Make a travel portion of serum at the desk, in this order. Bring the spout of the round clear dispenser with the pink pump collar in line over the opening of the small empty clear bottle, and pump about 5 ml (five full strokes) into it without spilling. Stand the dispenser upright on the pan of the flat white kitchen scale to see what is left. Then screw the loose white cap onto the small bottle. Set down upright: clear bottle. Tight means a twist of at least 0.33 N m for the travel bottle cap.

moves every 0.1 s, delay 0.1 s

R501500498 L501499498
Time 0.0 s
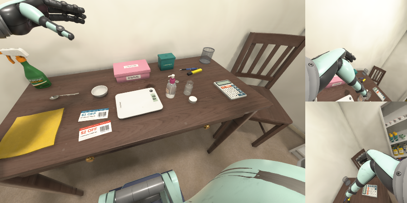C547 R581498336477545586595489531096t515488623i521606624m504606625r487607622e630496231 L448521341592535517508525404096t515512623i521394624m504394625r487393622e381570256

hold
Ri501500500r500489501
Ri502500500m501500500r500458494
Rm502500500r502436467
Rm502500500r503449447
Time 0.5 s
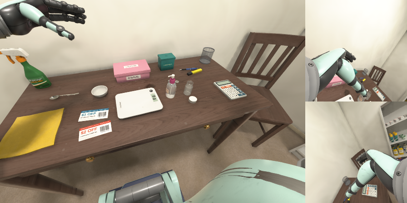C547 R581498336477545586595489531096t515488623i522605624m504606625r487578620e630496231 L448520341592535517508525404096t515512623i521394624m504394625r487393622e381570256

Ri501500500r502477457
Rr501496479
Rr500499493
Rr500500495
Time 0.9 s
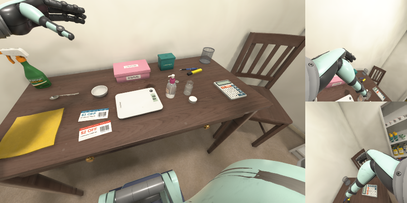C547 R581498336477545586595489531096t515488623i524605624m506606625r490540571e630496231 L448520341592535517508525404096t515512623i521394624m504394625r487393622e381570256

R500501501500497500500r500501496
R498504506499493500500i500498501
R495512512498488501500t500504501i500493501m500496500
R492521519497483501500t500507501i500490501m500493500
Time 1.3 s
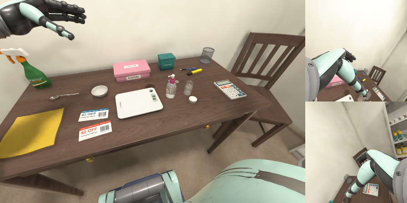C547 R580500338471546584592490538096t515488623i524604625m506606625r490540566e632498233 L448520341592535517508525404096t515512623i521394624m504394625r487393622e381570256

R490533522497482500500t500510501i500489500m500490500
R489544522497484500500t500510501i500496500m500489500e511521532
R488550521498487500500t500505500i500496500m500495500e508516531
R489553519498488500500t500505500i500497500m500495500
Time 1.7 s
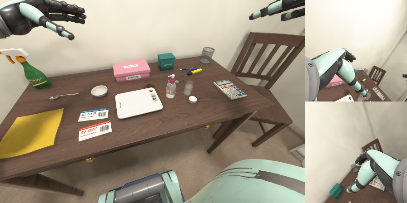C547 R573517348450550571579492560080t515499625i524593626m506594625r490540566e638510240 L448520341592535517508525404096t515512623i521394624m504394625r487393622e380570256

R489556519498488500500t500503500i500499500m500498500
R489557520498489500500t500514500i500494500m500492499r500500498
R489557521498489500500t500501500i501500500m500499500r500500499
R489557521498489501500t500509500i500495500m500495500r500500499 L500500499
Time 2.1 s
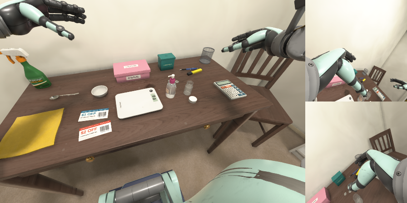C547 R567542357439552560567494574066t515508625i524589626m506589625r490540565e640516249 L448520341592535517508525404096t515512623i521394624m504394625r487393622e380570256

R490557519498489501500t500494500i500502500m500502501r500500501
R491556518498489500500
R492557517499489500500m500503500
R493558514499489500500
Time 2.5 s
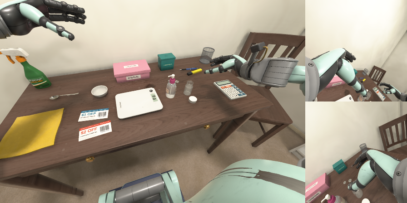C547 R562568366429553546553498585070t515504625i524590626m506590626r490540566e641526262 L448521341592535517508525404096t515512623i521394624m504394625r487393622e381570256

R494556512498490500500
R495552510498492500500
R497542507499495500500
R498530505500497500500
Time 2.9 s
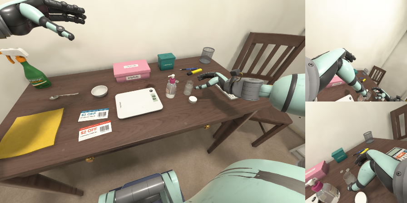C547 R558593371423555533540501592072t515503625i524590626m506591625r490540566e639537273 L448521341592535517508525404096t515512623i521394624m504394625r487393622e381570256

R499519502
R500509500
R501503498
hold
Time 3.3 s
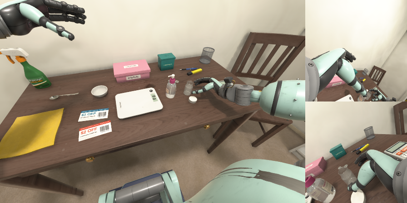C547 R557600373422555531538501593072t515503625i524590626m506591625r490540566e637542277 L448521341592535517508525404096t515512623i521394624m504394625r487393622e381570256

hold
hold
hold
hold
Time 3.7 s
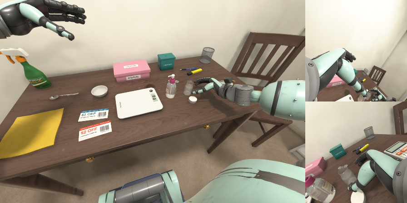C547 R557600373422555532538500592072t515503625i524590626m506591625r490540566e637543277 L448521341592535517508525404096t515512623i521394624m504394625r487393622e381570256

R502500497
hold
R502500497
hold
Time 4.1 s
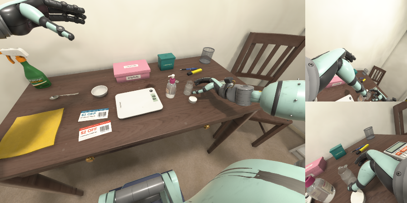C547 R558600373422555532538500592072t515503625i524590626m506591625r490540566e637542277 L448521341592535517508525404096t515512623i521394624m504394625r487393622e381570256

hold
R499500498t500501500i500499500m500498500
R496501498t500503500i500496500m500495500
R492501498
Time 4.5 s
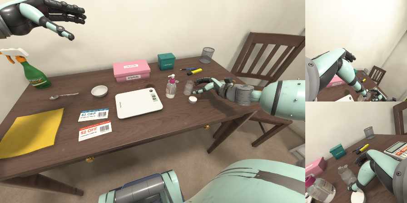C547 R557600373422555532538500592071t515503625i524589626m506590625r490540566e637542277 L448521341592535517508525404096t515512623i521394624m504394625r487393622e381570256

R489502499t500503500i500496500m500495500
R489503501t500503500i500496500m500495500
R490504501t500505500i500494500m500495500
R494503501t500507500i500492500m500493500
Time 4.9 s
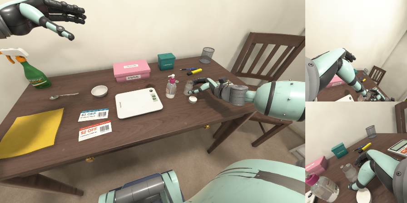C547 R552601374422555532538500592061t515507625i524584626m506583625r490540566e636545280 L448521341592535517508525404096t515512623i521394624m504394625r487393622e381570256

Rt500510500i500490500m500491500
Rt500510500i500490500m500489500
Rt500510500i500489500m500489500
Rt500510500i500489500m500489500
